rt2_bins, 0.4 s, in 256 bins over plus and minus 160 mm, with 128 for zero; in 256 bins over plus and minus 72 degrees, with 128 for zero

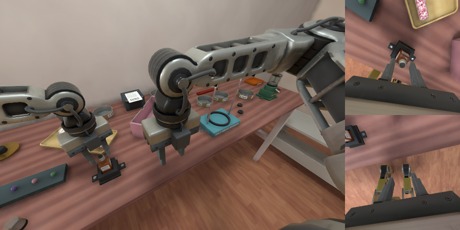R 300 -90 173, 0 0 -100, 18 -98 0, 43. L 420 111 100, 0 0 -100, 47 -88 0, 36. Base. Camera 121 -29 448, 74 -26 -62, -33 -94 0

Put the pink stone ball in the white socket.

0 128 128 128 128 128 128 154 130 143 150 128 128 128 171 128 128 128
